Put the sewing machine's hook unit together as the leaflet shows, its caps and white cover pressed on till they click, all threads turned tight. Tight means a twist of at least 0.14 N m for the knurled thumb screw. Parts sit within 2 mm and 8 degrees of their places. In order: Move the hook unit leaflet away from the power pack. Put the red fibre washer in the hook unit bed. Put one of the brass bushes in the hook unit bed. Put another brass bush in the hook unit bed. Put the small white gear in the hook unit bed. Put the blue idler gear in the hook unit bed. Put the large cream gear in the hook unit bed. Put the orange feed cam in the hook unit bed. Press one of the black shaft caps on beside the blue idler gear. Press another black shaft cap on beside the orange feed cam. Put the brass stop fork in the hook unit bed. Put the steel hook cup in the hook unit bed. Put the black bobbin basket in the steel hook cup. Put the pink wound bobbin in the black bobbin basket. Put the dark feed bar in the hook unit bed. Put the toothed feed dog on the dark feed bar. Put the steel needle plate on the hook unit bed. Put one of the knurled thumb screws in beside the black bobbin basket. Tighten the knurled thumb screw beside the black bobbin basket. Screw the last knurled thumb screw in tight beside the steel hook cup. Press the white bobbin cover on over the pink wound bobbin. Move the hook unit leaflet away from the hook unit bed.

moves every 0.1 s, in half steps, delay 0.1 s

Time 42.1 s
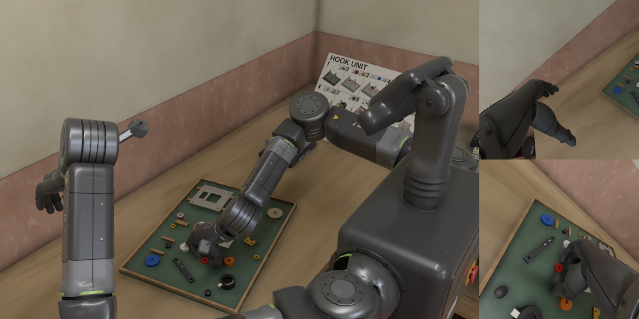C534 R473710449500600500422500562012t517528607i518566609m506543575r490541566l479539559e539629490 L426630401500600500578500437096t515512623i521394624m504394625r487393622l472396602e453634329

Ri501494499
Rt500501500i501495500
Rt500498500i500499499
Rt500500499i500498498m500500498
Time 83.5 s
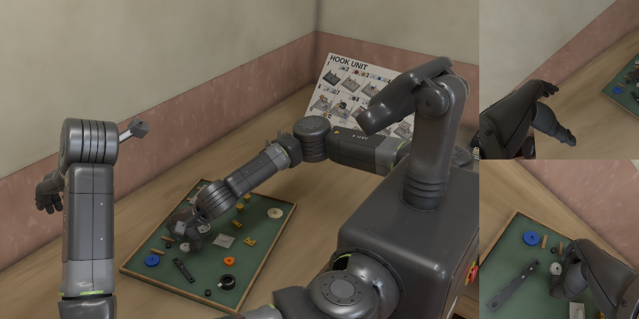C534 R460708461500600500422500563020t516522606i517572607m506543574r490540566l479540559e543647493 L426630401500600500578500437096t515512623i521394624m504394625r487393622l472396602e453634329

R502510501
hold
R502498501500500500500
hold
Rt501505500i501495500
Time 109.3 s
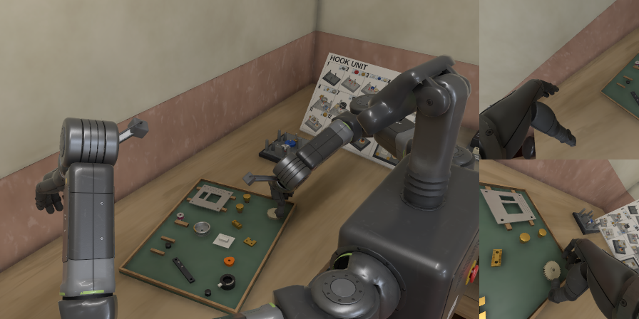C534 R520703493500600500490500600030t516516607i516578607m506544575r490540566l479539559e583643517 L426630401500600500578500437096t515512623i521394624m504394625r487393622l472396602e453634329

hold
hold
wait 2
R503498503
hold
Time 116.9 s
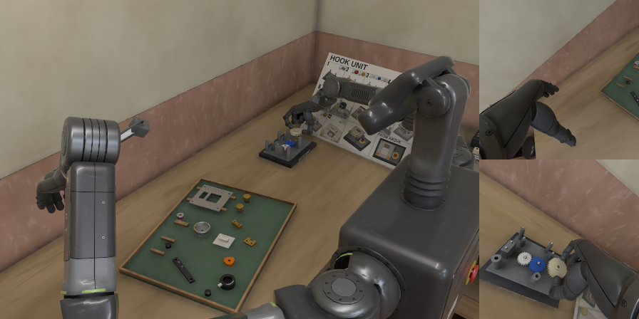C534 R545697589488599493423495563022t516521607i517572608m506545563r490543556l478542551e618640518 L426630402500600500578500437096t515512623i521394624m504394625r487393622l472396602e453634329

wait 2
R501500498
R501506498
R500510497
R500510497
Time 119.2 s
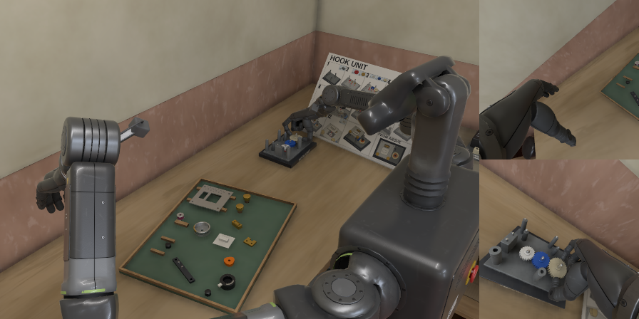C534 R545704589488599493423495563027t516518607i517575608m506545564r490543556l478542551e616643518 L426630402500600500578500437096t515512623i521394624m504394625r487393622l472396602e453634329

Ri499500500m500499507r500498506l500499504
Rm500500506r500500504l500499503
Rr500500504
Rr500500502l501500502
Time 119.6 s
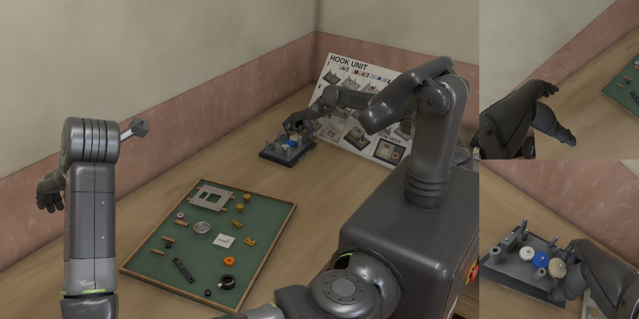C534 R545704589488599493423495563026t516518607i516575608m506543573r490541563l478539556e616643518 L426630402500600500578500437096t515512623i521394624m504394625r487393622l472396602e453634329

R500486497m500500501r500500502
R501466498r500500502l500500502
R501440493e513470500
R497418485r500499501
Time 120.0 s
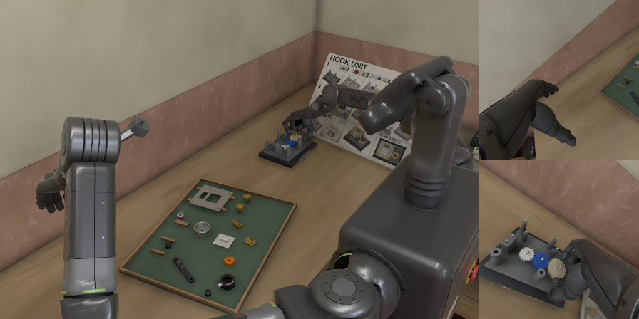C534 R545701590488599493423495563026t516518607i516575608m506543574r490541565l478539559e618641518 L426630402500600500578500437096t515512623i521394624m504394625r487393622l472396602e453634329

R486424460500498500500t500504500i500498500l501500501
R473450429501494498500t500503499i500497499m500500499r500499499l501500500
R462480402501492498500t500502500i500498500m500500501r500500501
R456496389503492497500t500499500i500499500m500500501r500500501
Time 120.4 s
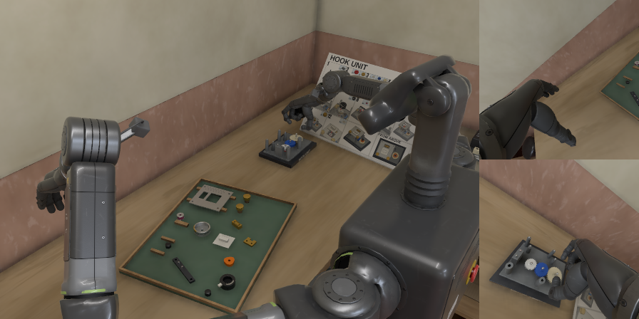C534 R541689580489599494421495562022t516521606i517573607m506543574r490540566l479539559e625636517 L426630402500600500578500437096t515512623i521394624m504394625r487393622l472396602e453634329

R454502385501492498500t500502500i500497500m500500499r500500499l500500499
R454504382501490498500i500498500m500501500r500500499l500500501
R455504384501490498500t500501500i500498500m500500499l500500501e507494498
R455504384501492498500t501501500i500500501m500500501r500500501e500494500
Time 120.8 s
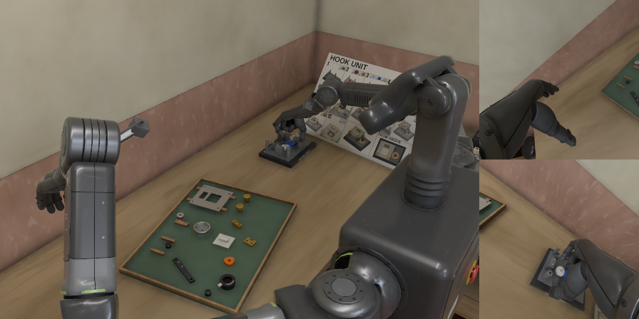C534 R532690558491599495418495557020t516522606i517571607m506544574r490540565l479539559e628636516 L426630402500600500578500437096t515512623i521394624m504394625r487393622l472396602e453634329

R454504385501492498500i500501500e489492504
R454506382501492498500
R454504385503492497500
R455504384501492496500
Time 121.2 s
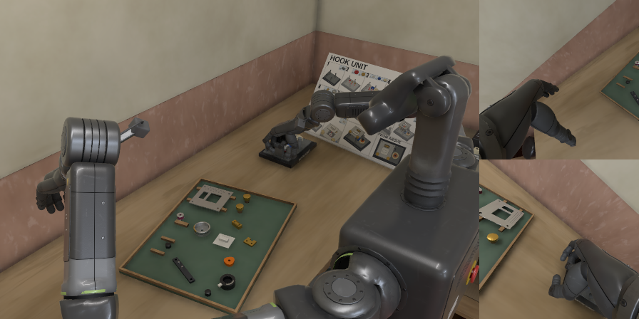C534 R524691536492600496415495553019t517523606i517572608m506544574r490540566l479539560e625635517 L426630402500600500578500437096t515512623i521394624m504394625r487393622l472396602e453634329

R456504387500492497500
R455504384501490498500
R456504387501490498500e434498511
R455504384503492497500
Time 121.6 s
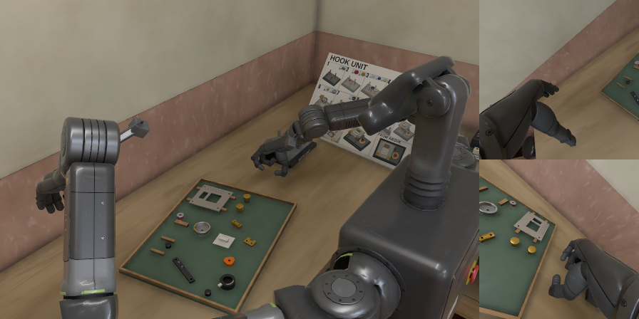C534 R515692514494600497412496547019t517523606i517572607m506544574r490540566l479539560e615636519 L426630402500600500578500437096t515512623i521394624m504394625r487393622l472396602e453634329

R454504385503492497500
R455504384501492498500
R457506385501492498500
R457506385501492498500e394506491
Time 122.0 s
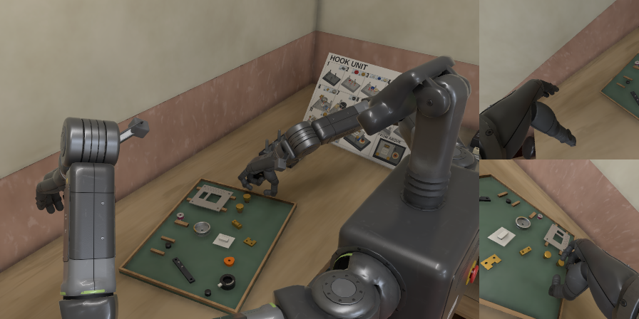C534 R506693492496600498410497543019t517523606i517572607m506544574r490540566l479539560e597637520 L426630401500600500578500437096t515512623i521394624m504394625r487393622l472396602e453634329

R456504387503490497500e387502483
R456504387503490497500e384500475
R456504387503492497500
R457504388501492498500
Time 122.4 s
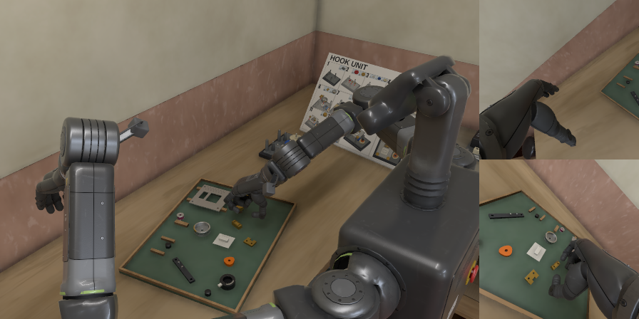C534 R497695469498600499407499537019t517523606i517572607m506544574r490540566l479539560e575638515 L426630401500600500578500437096t515512623i521394624m504394625r487393622l472396602e453635329

R461508396501492498500
R470518414501494498500
R480528440501496498500e443516466
R491534467
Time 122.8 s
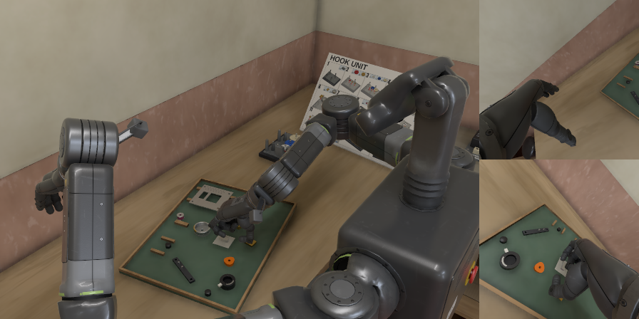C534 R489697451500600500406500533019t517523606i517572607m506544574r490540566l479539560e558641507 L426630401500600500578500437096t515512623i521394624m504394625r487393622l472396602e453634329

R499530489
R501518498
hold
hold
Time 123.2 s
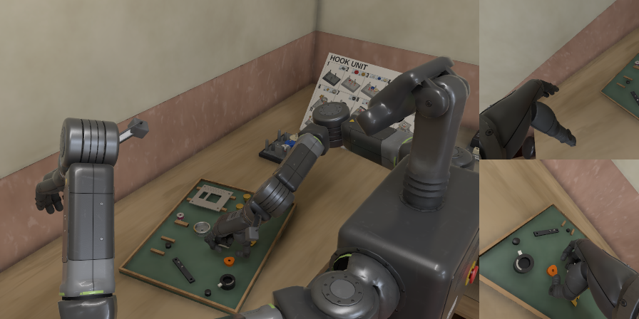C534 R488703448500600501405500532019t517523606i517572607m506544574r490540566l479539560e556643505 L426630401500600500578500437096t515512623i521394624m504394625r487393622l472396602e453634329

hold
hold
hold
R504498501
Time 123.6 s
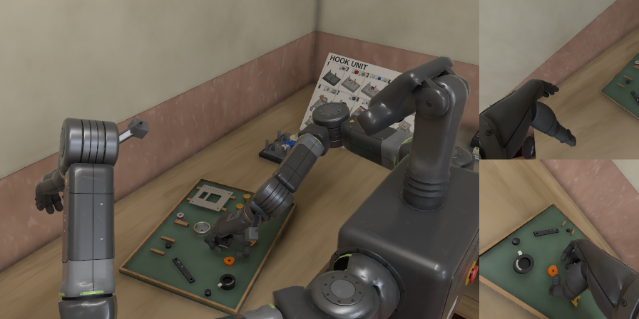C534 R488703448500600500405500532019t517523606i517572607m506544574r490540566l479539560e556643505 L426630401500600500578500437096t515512623i521394624m504394625r487393622l472396602e453634329

R505498504
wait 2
R503498500
hold
R503504500
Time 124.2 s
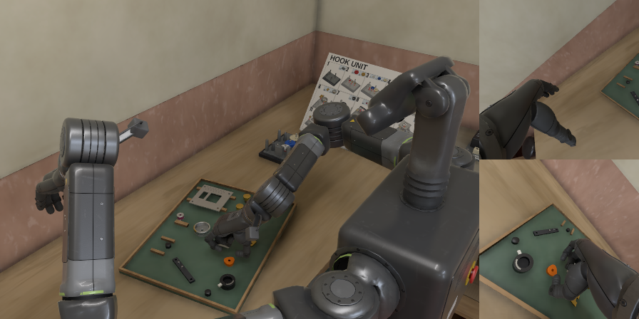C534 R489703448500600500405500532019t517523606i517572607m506544574r490540566l479539560e557643506 L426630401500600500578500437096t515512623i521394624m504394625r487393622l472396602e453634329

R503514500
R503524500
R503526500
R502522501
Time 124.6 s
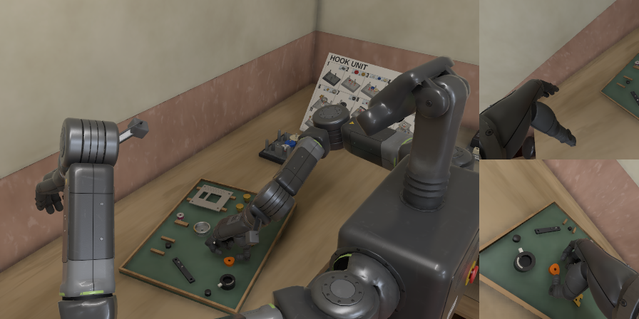C534 R489707448500600500405500532019t517523606i517572607m506544574r490540566l479539560e557646505 L426630401500600500578500437096t515512623i521394624m504394625r487393622l472396602e453634329

R502518501
R503512500
R503506500
hold
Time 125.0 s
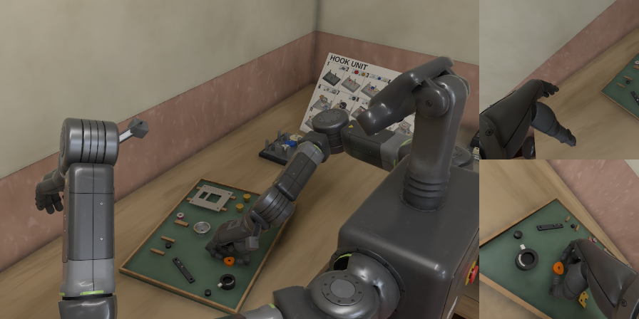C534 R488710448500600500405500532019t517523606i517572607m506544574r490540566l479539560e557648505 L426630401500600500578500437096t515512623i521394624m504394625r487393622l472396602e453634329

hold
Rt500502500i500497500
Rt500505500i500495500
hold
Ri500495500
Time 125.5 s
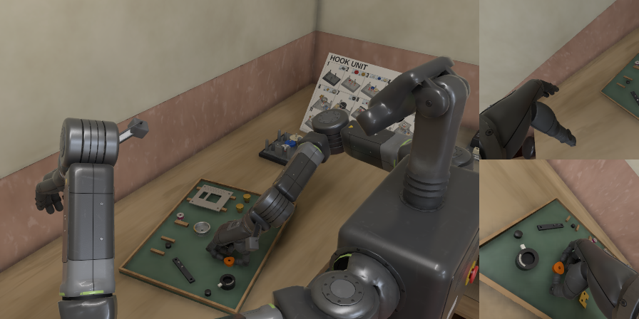C534 R488710448500600500405500532013t517527606i517568608m506544574r490540566l479539560e557648505 L426630401500600500578500437096t515512623i521394624m504394625r487393622l472396602e453634329

Ri500495500
Rt500497500i500499500
Rt500500499i500499499m500500499r500500499l500500499
Rt500503498i500497498m500500497r500500497l501500497
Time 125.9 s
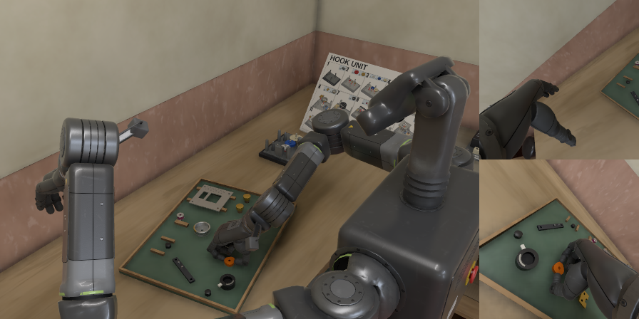C534 R488710448500600500405500532014t517526606i517565608m506544574r490540566l479539560e557648505 L426630401500600500578500437096t515512623i521394624m504394625r487393622l472396602e453634329

Rt500505499i501495498
Rm500500497r500500497l501501497
Ri501495499m500500497r500500497l501500497
Rm500500497r500500497l500500498
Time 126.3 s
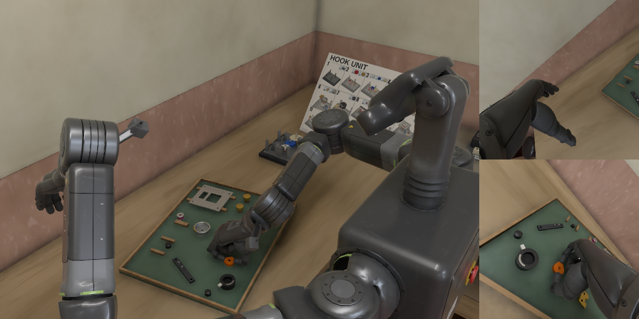C534 R488710448500600500405500532011t517528606i518565607m506544570r490540562l479540556e557648505 L426630401500600500578500437096t515512623i521394624m504394625r487393622l472396602e453634329

Rm500500497r500500497l500500498
Rm500500497r500500497l500500498
R503488500
R503470500m500500497r500501498l500501498e497480500
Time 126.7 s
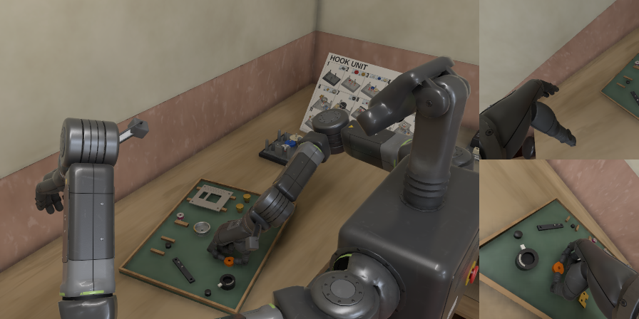C534 R489709448500600500405500532011t517528607i518565608m506544567r490540559l479539553e557648505 L426630401500600500578500437096t515512623i521394624m504394625r487393622l472396602e453634329

R505446507e505464509
R510428519e516454515
R516434531500506500500t501503498m500501498r499501499l500501499e523460519
R518456541498518499500e525474517
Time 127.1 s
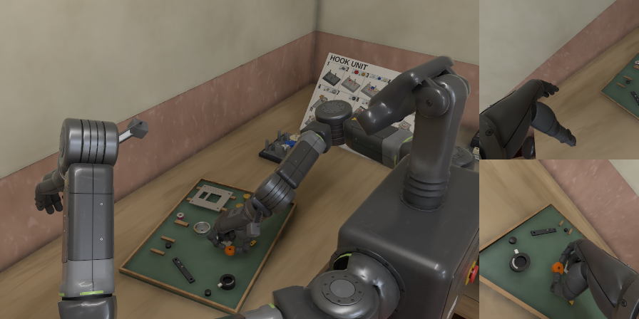C534 R490698451500600501406500533011t517528607i518565608m506544564r490541557l478541552e560640508 L426630401500600500578500437096t515512623i521394624m504394625r487393622l472396602e453634329

R526480557498530499500e534488522
R534490579500536500500r500502499e548494526
R540492597500540500500e562492532
R543492602500540500500
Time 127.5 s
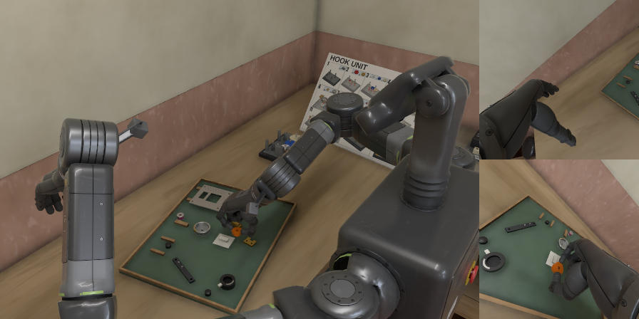C534 R495695465500600500416500554011t518528607i518565608m506545563r490543556l478541551e568638512 L426630401500600500578500437096t515512623i521394624m504394625r487393622l472396602e453634329

R545494603500540500500
R546492605500540500500
R545492603500540500500e567492519
R543492602501542498500e560488515
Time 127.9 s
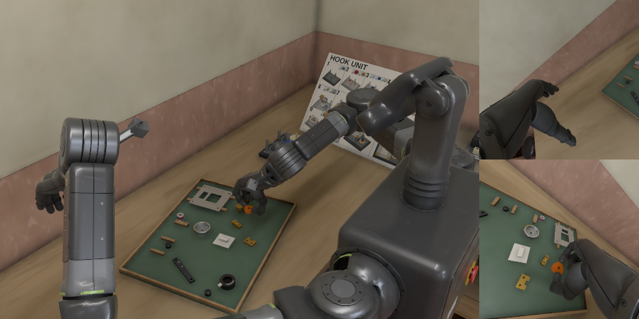C534 R504694486500600499433501574011t518528607i518565608m506545563r490543556l478541551e583638517 L426630401500600500578500437096t515512623i521394624m504394625r487393622l472396602e453634329

R542492604503542500500e555492511
R543494605501542498500e556496510
R545492603500540500500e552494506
R543492602500540500500
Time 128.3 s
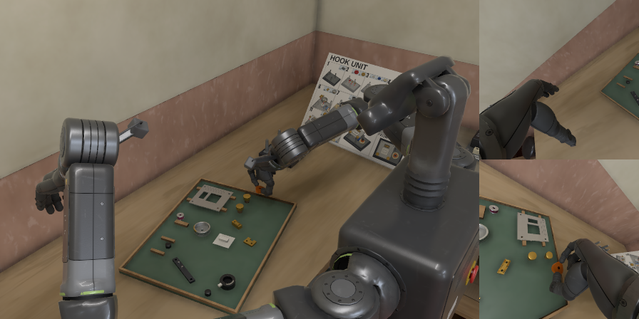C534 R512693506500600499457501590011t518528607i518565608m506545563r490543556l478541551e594636519 L426630401500600500578500437096t515512623i521394624m504394625r487393622l472396602e453634329

R543494602502540501500
R543492602500542500500
R545492603501542498500
R543492602501540498500e526494500
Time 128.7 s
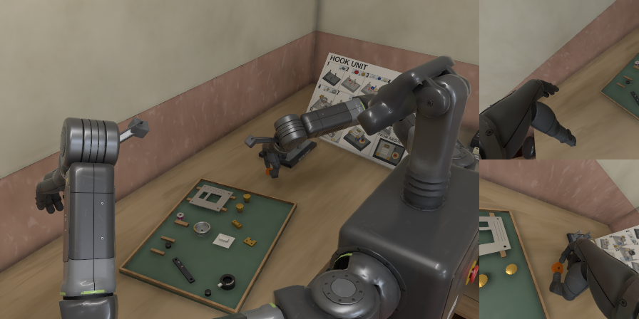C534 R520692526500600499483501599011t518528607i518565608m506545563r490543556l478541551e602636520 L426630401500600500578500437096t515512623i521394624m504394625r487393622l472396602e453634329

R543492602503540500500e518492500
R545490603502540501500e516494500
R545492603500542500500e513498500
R543492602500542500500e500500500
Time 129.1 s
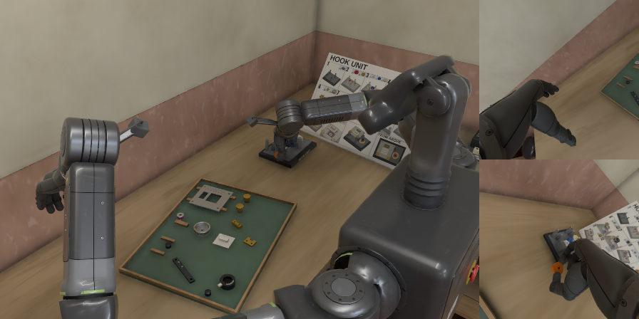C534 R528691547500600499510501599011t518528607i518565608m506545563r490543556l478541551e605635520 L426630401500600500578500437096t515512623i521394624m504394625r487393622l472396602e453634329

R542492601503540500500e492498501
R542492601503540500500e487498500
R543492602502540501500e479500501
R543490602502542501500e473500499
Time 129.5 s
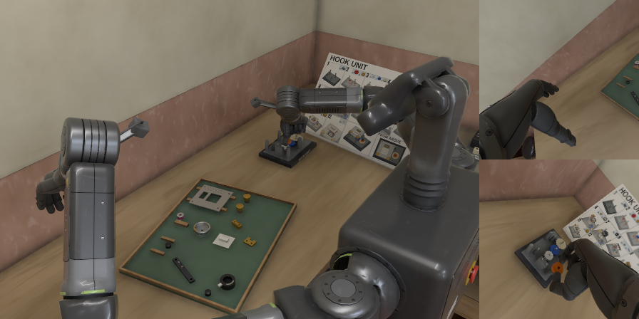C534 R536689567500600499537501593011t518528607i518565608m506545563r490543556l478541551e603635520 L426630402500600500578500437096t515512623i521394624m504394625r487393622l472396602e453634329

R542494594501540498500e460500498
R534494579501538498500
R526504563501530498500
R521520550503520500500t499503498
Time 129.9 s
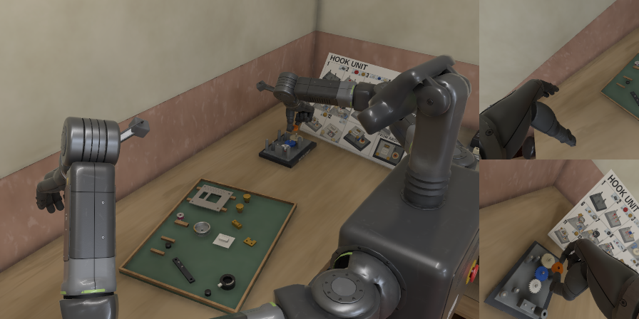C534 R543689584500600499560501580011t518528607i518565608m506545563r490543556l478541551e594635519 L426630402500600500578500437096t515512623i521394624m504394625r487393622l472396602e453634329

R515532535503510500500
R509536520
R503530505
R501516498
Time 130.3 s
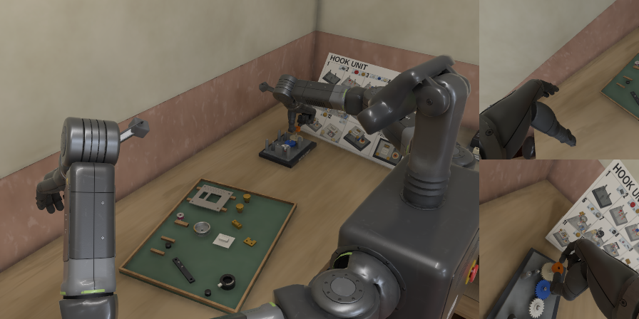C534 R545696589500600500563500578011t517528607i518565608m506545563r490543556l478541551e590639519 L426630402500600500578500437096t515512623i521394624m504394625r487393622l472396602e453634329

hold
R501498498
hold
hold
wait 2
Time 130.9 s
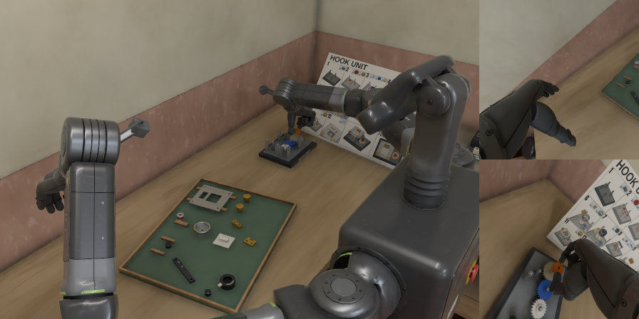C534 R545697589500600500563500578011t517528607i518565608m506545563r490543556l478541551e590639519 L426630402500600500578500437096t515512623i521394624m504394625r487393622l472396602e453634329

hold
R501496496
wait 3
R501498498
R500502500497498500500
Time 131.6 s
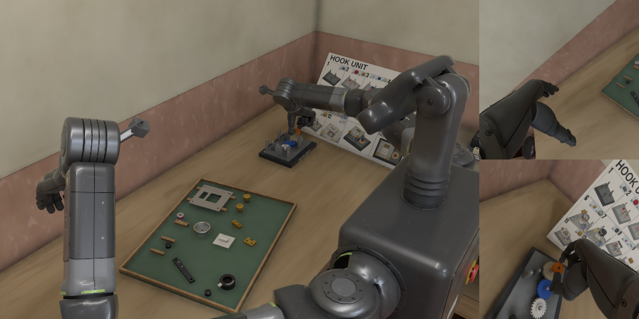C534 R545697588500600500563500578011t517528607i518565608m506545563r490543556l478541551e591639519 L426630402500600500578500437096t515512623i521394624m504394625r487393622l472396602e453634329

R500508500493496499500
R501510498
R503510500497498500500
R501508498
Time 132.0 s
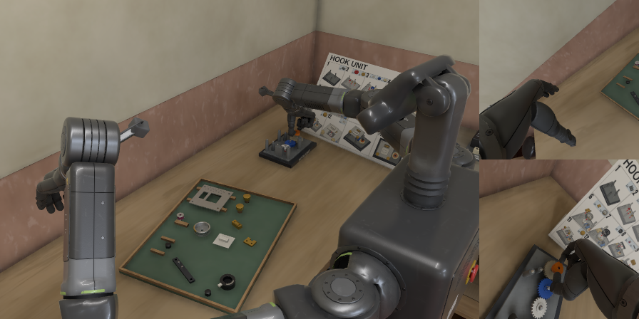C534 R545699588501600497562502579011t517528607i518565608m506545563r490543556l478541551e590640519 L426630402500600500578500437096t515512623i521394624m504394625r487393622l472396602e453634329

R501510498
R501510498
R501510498
hold
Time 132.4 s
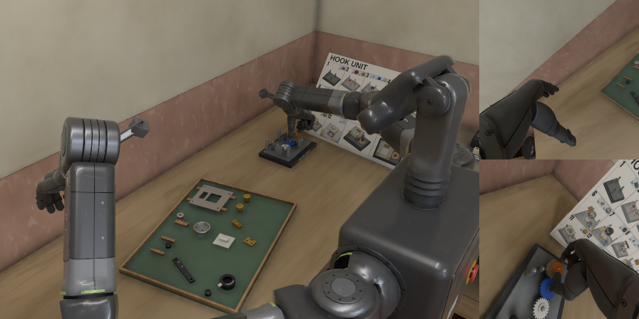C534 R545701589500600497561502579011t517528607i518565608m506545563r490543556l478541551e589641519 L426630402500600500578500437096t515512623i521394624m504394625r487393622l472396602e453634329

Ri501496498
Rt500501500i500499500
Rt500499500i500501500
Rt500498500
